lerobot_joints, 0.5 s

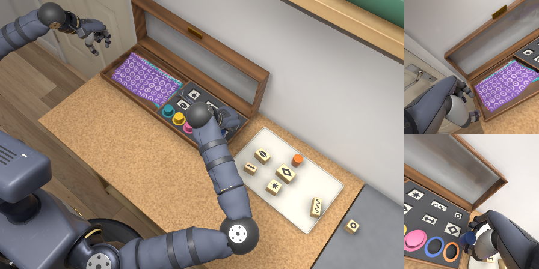R joints 109 47 -90 102 -109 88 -111, 587 -223 109, 0 0 -100, 96 -26 0, 24, tips 15 26 124, 25 64 125, 6 66 125, -10 42 56, -22 41 51. L joints 111 56 -84 93 87 -79 36, 589 273 168, -1 -9 -100, -100 9 0, 19, tips 15 -23 124, 15 -70 126, 6 -43 74, -10 -41 66, -21 -39 60. Torso joints 462. Base. Camera 55 -492 1081, 43 27 -86, 57 -82 2
{"right_j1.pos": 108.8, "right_j2.pos": 46.8, "right_j3.pos": -89.9, "right_j4.pos": 101.7, "right_j5.pos": -109.3, "right_j6.pos": 87.9, "right_j7.pos": -111.2, "right_grip.pos": 25, "right_thumb_x.pos": 14.9, "right_thumb_y.pos": 26.4, "right_thumb_z.pos": 124.4, "right_index_x.pos": 24.9, "right_index_y.pos": 64.0, "right_index_z.pos": 125.5, "right_middle_x.pos": 5.9, "right_middle_y.pos": 66.1, "right_middle_z.pos": 125.3, "right_ring_x.pos": -10.0, "right_ring_y.pos": 42.1, "right_ring_z.pos": 56.3, "right_little_x.pos": -21.8, "right_little_y.pos": 41.2, "right_little_z.pos": 51.0, "left_j1.pos": 111.4, "left_j2.pos": 55.5, "left_j3.pos": -84.3, "left_j4.pos": 92.9, "left_j5.pos": 86.5, "left_j6.pos": -79.2, "left_j7.pos": 35.6, "left_grip.pos": 20, "left_thumb_x.pos": 14.7, "left_thumb_y.pos": -22.9, "left_thumb_z.pos": 124.4, "left_index_x.pos": 15.0, "left_index_y.pos": -70.3, "left_index_z.pos": 125.6, "left_middle_x.pos": 6.2, "left_middle_y.pos": -43.2, "left_middle_z.pos": 74.2, "left_ring_x.pos": -10.2, "left_ring_y.pos": -40.6, "left_ring_z.pos": 66.0, "left_little_x.pos": -21.1, "left_little_y.pos": -39.4, "left_little_z.pos": 59.5, "t1.pos": 462.0, "forward.pos": 0.0, "left.pos": 0.0, "turn_left.pos": 0.0}

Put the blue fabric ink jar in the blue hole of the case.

{"right_j1.pos": 108.9, "right_j2.pos": 39.9, "right_j3.pos": -91.3, "right_j4.pos": 105.2, "right_j5.pos": -109.4, "right_j6.pos": 90.1, "right_j7.pos": -100.8, "right_grip.pos": 10, "right_thumb_x.pos": 16.9, "right_thumb_y.pos": 44.3, "right_thumb_z.pos": 119.3, "right_index_x.pos": 22.1, "right_index_y.pos": 53.7, "right_index_z.pos": 122.1, "right_middle_x.pos": 6.3, "right_middle_y.pos": 57.6, "right_middle_z.pos": 122.2, "right_ring_x.pos": -10.5, "right_ring_y.pos": 41.5, "right_ring_z.pos": 56.9, "right_little_x.pos": -21.1, "right_little_y.pos": 40.4, "right_little_z.pos": 51.6, "left_j1.pos": 111.5, "left_j2.pos": 55.3, "left_j3.pos": -84.3, "left_j4.pos": 92.8, "left_j5.pos": 86.6, "left_j6.pos": -79.3, "left_j7.pos": 35.6, "left_grip.pos": 19, "left_thumb_x.pos": 14.6, "left_thumb_y.pos": -23.6, "left_thumb_z.pos": 124.5, "left_index_x.pos": 14.8, "left_index_y.pos": -70.1, "left_index_z.pos": 125.6, "left_middle_x.pos": 6.1, "left_middle_y.pos": -43.3, "left_middle_z.pos": 74.0, "left_ring_x.pos": -10.3, "left_ring_y.pos": -40.6, "left_ring_z.pos": 66.2, "left_little_x.pos": -21.4, "left_little_y.pos": -39.1, "left_little_z.pos": 59.3, "t1.pos": 460.7, "forward.pos": 0.0, "left.pos": 0.0, "turn_left.pos": 0.0}
